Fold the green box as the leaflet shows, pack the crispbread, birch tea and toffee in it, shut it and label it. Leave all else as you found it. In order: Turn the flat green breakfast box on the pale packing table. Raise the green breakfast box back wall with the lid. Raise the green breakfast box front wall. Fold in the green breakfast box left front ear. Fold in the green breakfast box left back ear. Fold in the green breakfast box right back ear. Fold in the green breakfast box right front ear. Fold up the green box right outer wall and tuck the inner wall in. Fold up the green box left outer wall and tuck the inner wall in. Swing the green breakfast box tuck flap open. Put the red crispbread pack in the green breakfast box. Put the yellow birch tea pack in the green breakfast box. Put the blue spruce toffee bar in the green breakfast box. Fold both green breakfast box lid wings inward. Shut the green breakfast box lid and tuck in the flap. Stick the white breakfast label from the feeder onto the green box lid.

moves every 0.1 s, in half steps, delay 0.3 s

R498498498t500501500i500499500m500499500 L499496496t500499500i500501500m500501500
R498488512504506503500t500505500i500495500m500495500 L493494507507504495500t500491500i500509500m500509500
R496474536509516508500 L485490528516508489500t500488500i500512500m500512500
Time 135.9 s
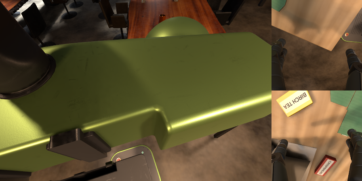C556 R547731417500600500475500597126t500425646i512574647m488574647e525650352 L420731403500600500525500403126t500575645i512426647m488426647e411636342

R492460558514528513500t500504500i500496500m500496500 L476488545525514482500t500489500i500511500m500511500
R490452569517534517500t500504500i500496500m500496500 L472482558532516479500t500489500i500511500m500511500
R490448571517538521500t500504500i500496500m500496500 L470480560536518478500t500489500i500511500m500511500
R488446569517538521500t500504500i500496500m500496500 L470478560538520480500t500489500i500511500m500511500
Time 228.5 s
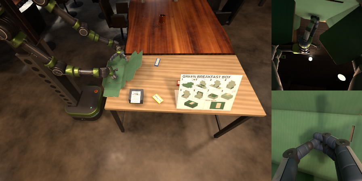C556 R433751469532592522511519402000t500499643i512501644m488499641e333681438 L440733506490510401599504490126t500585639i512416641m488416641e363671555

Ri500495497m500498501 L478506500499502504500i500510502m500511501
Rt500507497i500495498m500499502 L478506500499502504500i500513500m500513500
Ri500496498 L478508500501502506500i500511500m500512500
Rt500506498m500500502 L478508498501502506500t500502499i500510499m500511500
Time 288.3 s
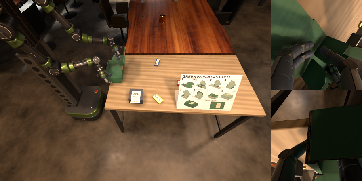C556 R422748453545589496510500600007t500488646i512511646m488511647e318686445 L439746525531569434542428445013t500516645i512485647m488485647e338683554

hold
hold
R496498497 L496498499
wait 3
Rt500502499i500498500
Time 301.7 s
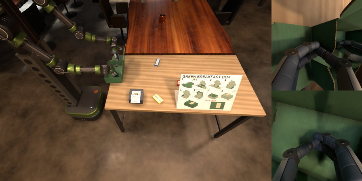C556 R433751478534591524530514406000t500498643i512501644m488497641e336680441 L438745517528566431486431429000t500505644i512497646m488497646e349679555

L429516512466484507500
L444520470479490507500
L470514436491496505500
L491510419509506508500
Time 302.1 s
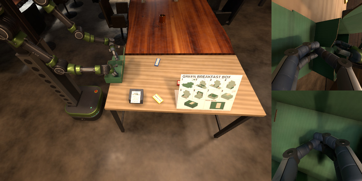C556 R433751478534591524530514405000t500498643i512502644m488497641e336680441 L431744524534553422496418443000t500505644i512497646m488497646e345680558

L499506423525514510500
L497504431535522512500i500499500m500501500
L490504438536526512500
L483502444537528510500
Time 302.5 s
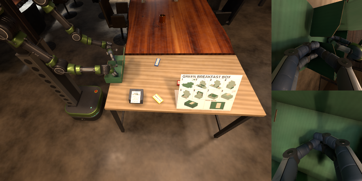C556 R433751478534591524530514406000t500498643i512502644m488497641e336680441 L425747513531553421500417444000t500505644i512497646m488497646e338683553

L476502451535530512500
L474498461534532514500
L477498470534530518500
L479496478535526518500
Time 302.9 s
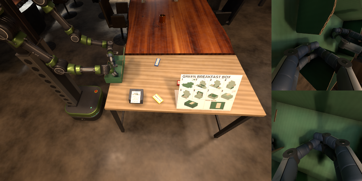C556 R433751478534591524530514406000t500498643i512502644m488497641e336680441 L423748503515571431494431428000t500505644i512496646m488497646e337684550

L483496483532522517500
L488498488522516512500
Li500501500
hold
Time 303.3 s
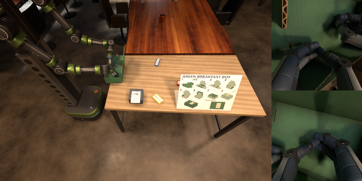C556 R433751478534591524530514406000t500498643i512502644m488497641e336680441 L419748499497584446488446417000t500505644i512496646m488497646e341682547

hold
hold
hold
hold
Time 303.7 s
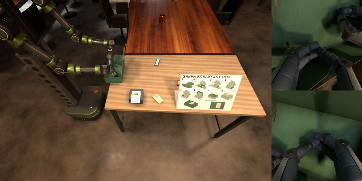C556 R433751478534591524530514406000t500498643i512502644m488497641e336680441 L418748498493586450486450415000t500505644i512497646m488497646e342682546

L498500500
L498502500
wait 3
L505500505491494494500
L511500510481486491500
L513500516474480486500
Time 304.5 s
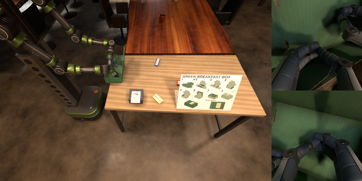C556 R433751478534591524530514406000t500498643i512502644m488497641e336680441 L418748498493586450486450415000t500505644i512497646m488497646e342682546

L515500519470478483500
L518502523468476483500
L521502532470474485500
L522496550469472489500
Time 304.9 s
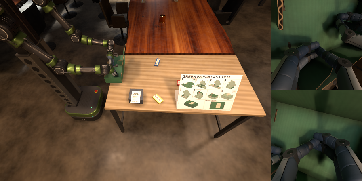C556 R433751478534591524530514406000t500498643i512502644m488497641e336680441 L420748500503579439490440421000t500505644i512497646m488497646e340683548

L519492568471474491500
L513486581473478491500
L508484585477482492500
L504486561485488495500
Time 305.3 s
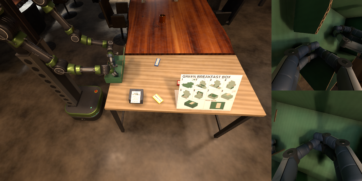C556 R433751478534591524530514406000t500498643i512502644m488497641e336680441 L424747507519567428497427432000t500505644i512497646m488497646e338683551

L501492533
hold
L500500502
hold
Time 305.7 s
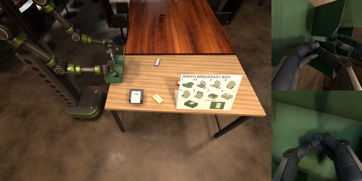C556 R433751478534591524530514405000t500498643i512502644m488497641e336680441 L426745518527558423500420440000t500505644i512497646m488497646e338683555

hold
hold
L506484515498496488500t500503500i500497500m500497500
L513470531494492475500t500515502i500485502m500485502
L517460543492488464500t500527502i500479501m500478501
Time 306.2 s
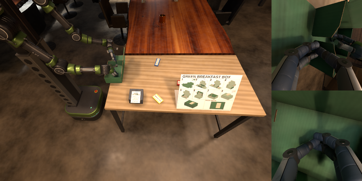C556 R433751478534591524530514406000t500498643i512502644m488497641e336680441 L426745519527558423500420440000t500505644i512497646m488497646e338683555

L516458547491486458500t500526501i500477500m500476501
L512464551495482459500t500518499i500480499m500480499
L510472550499480459500t500508499
L506482550505476460500t500503500
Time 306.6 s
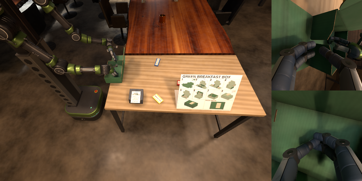C556 R433751478534591524530514406000t500498643i512502644m488497641e336680441 L428740524539551423491419442025t500524646i512482647m488482647e336684556

L504490547508474463500
L506490548512472464500m500499500
L510488550516474466500t500499500
L514480551516474464500
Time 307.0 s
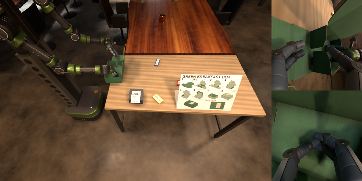C556 R433751478534591524530514406000t500498643i512502644m488497641e336680441 L430736531556540427480422441052t500536645i512467647m488466646e332685556

L517472554518476465500
L521462556516478462500
L523454559516478462500
L520450560516478462500
